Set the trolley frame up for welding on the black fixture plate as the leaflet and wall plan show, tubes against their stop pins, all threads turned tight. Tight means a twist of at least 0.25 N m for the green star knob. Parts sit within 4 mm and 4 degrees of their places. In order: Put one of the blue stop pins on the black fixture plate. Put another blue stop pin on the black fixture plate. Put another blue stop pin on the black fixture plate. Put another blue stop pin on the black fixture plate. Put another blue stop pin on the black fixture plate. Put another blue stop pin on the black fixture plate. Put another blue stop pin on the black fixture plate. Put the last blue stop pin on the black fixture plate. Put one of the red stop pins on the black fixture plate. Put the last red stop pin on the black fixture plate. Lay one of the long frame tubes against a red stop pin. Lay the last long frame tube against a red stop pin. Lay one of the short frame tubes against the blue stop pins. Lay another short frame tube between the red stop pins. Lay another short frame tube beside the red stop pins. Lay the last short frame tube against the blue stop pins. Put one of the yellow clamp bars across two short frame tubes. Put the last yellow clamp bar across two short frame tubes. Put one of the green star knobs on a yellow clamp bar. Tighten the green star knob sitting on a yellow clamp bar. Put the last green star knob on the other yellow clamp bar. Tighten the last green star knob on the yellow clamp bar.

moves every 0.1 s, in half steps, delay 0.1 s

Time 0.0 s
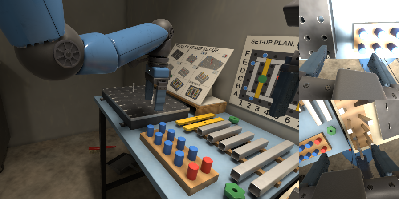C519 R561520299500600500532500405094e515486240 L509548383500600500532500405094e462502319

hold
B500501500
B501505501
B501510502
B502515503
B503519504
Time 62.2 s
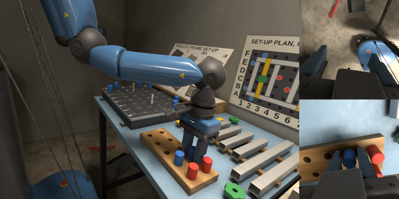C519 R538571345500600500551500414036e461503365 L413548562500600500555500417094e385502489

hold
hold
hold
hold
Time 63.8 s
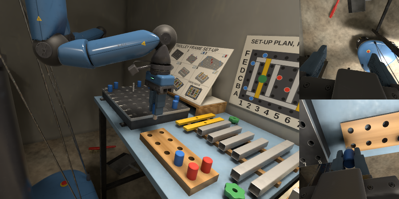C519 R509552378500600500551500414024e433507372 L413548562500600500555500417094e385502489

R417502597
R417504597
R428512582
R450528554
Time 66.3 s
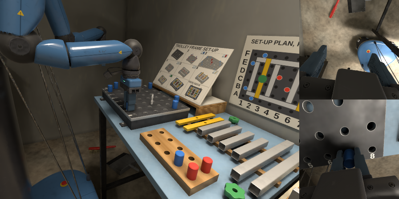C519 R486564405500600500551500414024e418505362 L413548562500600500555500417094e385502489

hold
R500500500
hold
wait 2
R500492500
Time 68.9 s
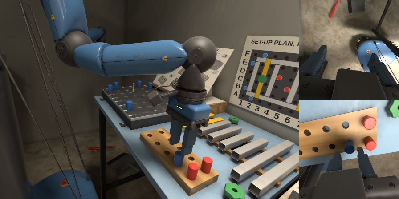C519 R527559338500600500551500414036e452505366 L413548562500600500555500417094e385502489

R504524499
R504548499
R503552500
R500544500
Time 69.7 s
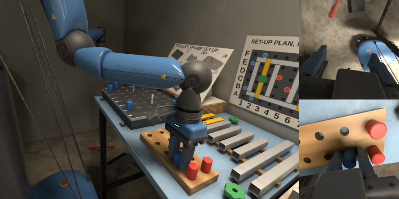C519 R527571339500600500551500414036e453505365 L413548562500600500555500417094e385502489

R499500498500500500477
hold
hold
hold
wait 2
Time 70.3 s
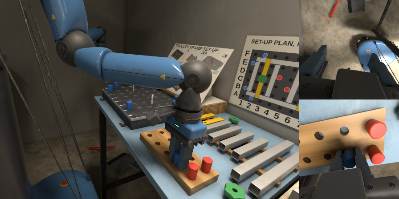C519 R527571338500600500551500414024e452505365 L413548562500600500555500417094e385502489

R500494500
R500474500
R498450504
R492432523
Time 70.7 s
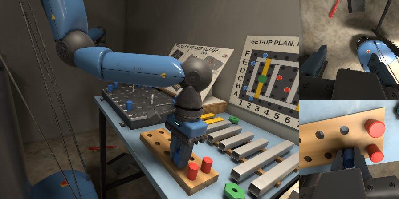C519 R527567338500600500551500414024e452505366 L414548562500600500555500417094e385502489

R483430545
R469454577
R459480604
R455496615
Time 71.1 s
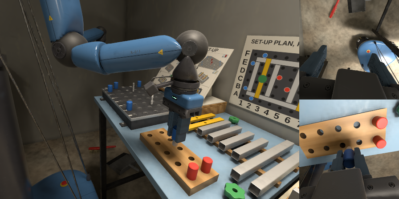C519 R523555348500600500551500414024e447506369 L414548562500600500555500417094e385502489

R455500615
R455500615
R456500616
R457502615
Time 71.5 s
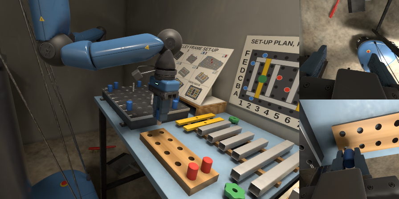C519 R512555377500600499551499414024e432507372 L413548562500600500555500417094e385502489

R458504609
R466510586
R478516558
R488512528
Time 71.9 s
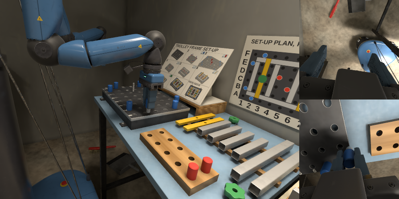C519 R505556397500600499551499414024e430507371 L413548562500600500555500417094e385502489

hold
R500500500
hold
R500500500
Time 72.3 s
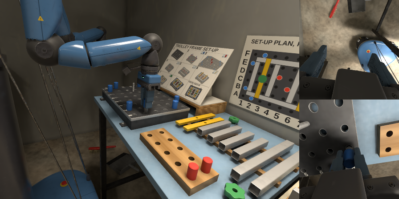C519 R503557400500600500551500414024e430507370 L414548562500600500555500417094e385502489

R500502500
R500504500
R499506498
R499508498
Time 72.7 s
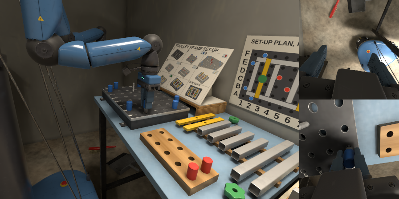C519 R503558400500600500551500414024e430507370 L413548562500600500555500417094e385502489

R499510498
R500510500
R500512500
R500510500
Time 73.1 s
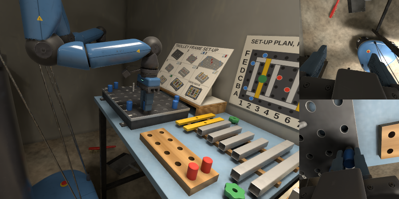C519 R503561400500600500551500414024e429507370 L413548562500600500555500417094e385502489

R500510500
R500510500
R500510500
R500508500
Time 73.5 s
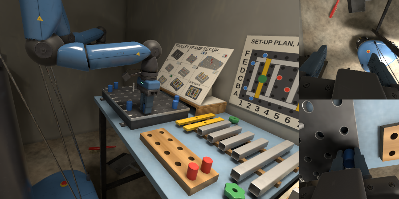C519 R503563400500600500551500414024e429507370 L413548562500600500555500417094e385502489

hold
hold
R500500500
hold
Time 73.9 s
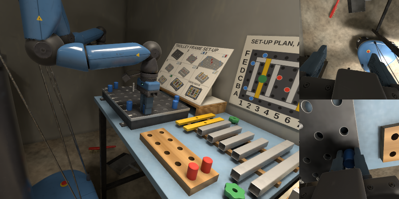C519 R503564400500600500551500414024e429507370 L413548562500600500555500417094e385502489

hold
hold
R500498500
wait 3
R500500500500500500512
hold
R500502500
hold
hold
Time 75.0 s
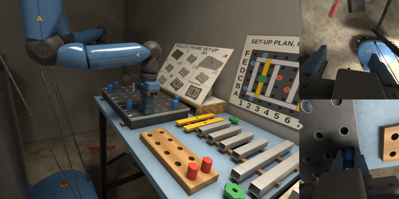C519 R503564400500600500551500414035e429507370 L413548562500600500555500417094e385502489

hold
R500498500
R500476500
R500448497
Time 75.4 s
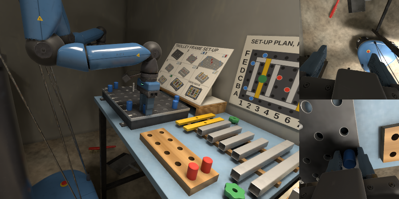C519 R503562400500600500551500414036e429507370 L414548562500600500555500417094e385502489

R510422483
R523408464
R542430435
R559466408
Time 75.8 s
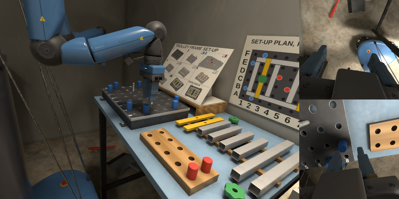C519 R507546394500600500551500414036e432507371 L413548562500600500555500417094e385502489

R567490392
R569498388499500498500
R569500388
R569500388
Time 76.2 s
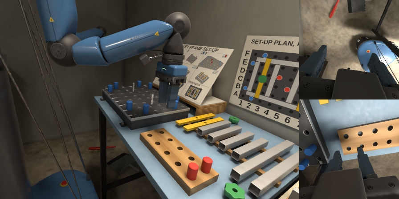C519 R521544371500600501551501414036e442507372 L414548562500600500555500417094e385502489

R571506389
R569514391
R564530394
R562548401
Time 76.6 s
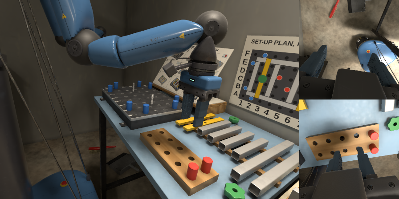C519 R536546347500600501551501414036e458504367 L413548562500600500555500417094e385502489

R544560428
R523560464
R508540487
R500514497
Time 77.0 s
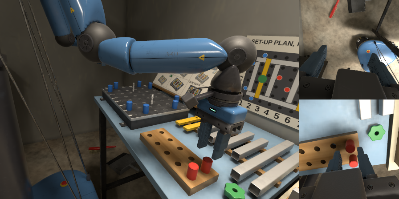C519 R544559334500600500551500414036e469500360 L414548562500600500555500417094e385502489

hold
hold
R502526499
R503550498
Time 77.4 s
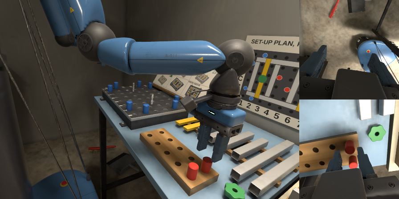C519 R544560334501600500551500414036e468500360 L413548562500600500555500417094e385502489

R502552499
R500544500500498500500
R500526500
hold
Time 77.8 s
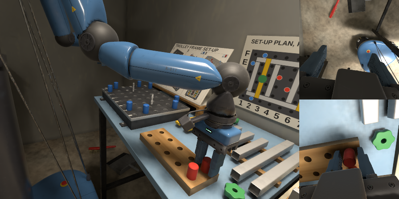C519 R544571334500600500551500414036e470499360 L414548562500600500555500417094e385502489

hold
hold
hold
R500500500500500500477
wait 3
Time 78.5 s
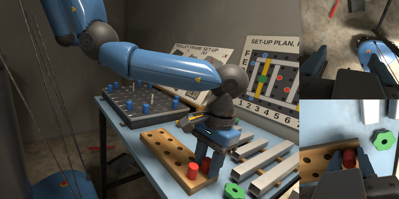C519 R544571334500600500551500414036e470499360 L414548562500600500555500417094e385502489

hold
hold
hold
hold
R499484498
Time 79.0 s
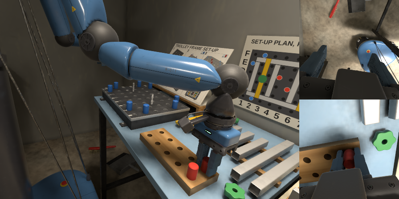C519 R544571334500600500551500414024e470499360 L413548562500600500555500417094e385502489

R499460498
R499442513
R497430534
R495440565
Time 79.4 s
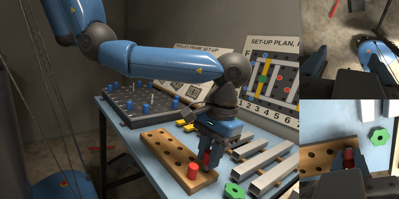C519 R544563335501600500551500414024e468500360 L414548562500600500555500417094e385502489

R493468596
R490490616
R487496621
R481500620
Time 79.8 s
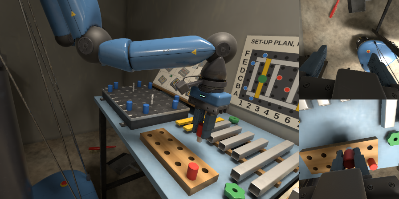C519 R543555354500600500551499414024e464502367 L413548562500600500555500417094e385502489

R477500618
R471500617
R467500615
R465500615
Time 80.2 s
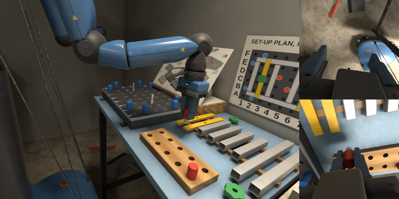C519 R538555381500600499551499414024e459504374 L414548562500600500555500417094e385502489

R460500615
R456500613
R453500613
R449500611
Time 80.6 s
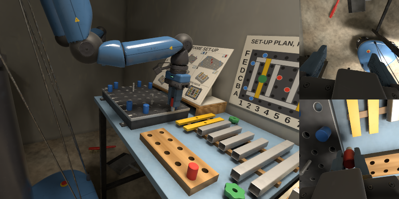C519 R529555406500600499551499414024e454505379 L414548562500600500555500417094e385502489

R444500607
R440500605501502502500
R438498605
R436498603
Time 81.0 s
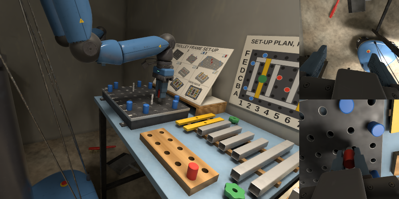C519 R517555430500600499551499414024e452505385 L413548562500600500555500417094e385502489

R432500601
R438506585
R455512560
R473514534
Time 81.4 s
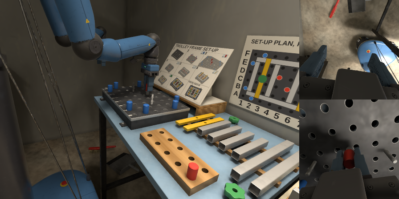C519 R502556453500600499551499414024e451503393 L413548562500600500555500417094e385502489

hold
hold
hold
R500500500
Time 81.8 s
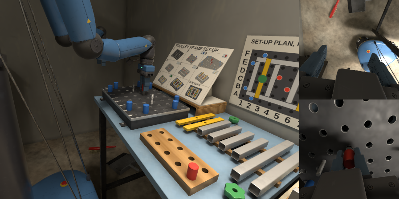C519 R499558456500600500551500414024e450503393 L413548562500600500555500417094e385502489

hold
R498502501
R499504498
R499508498
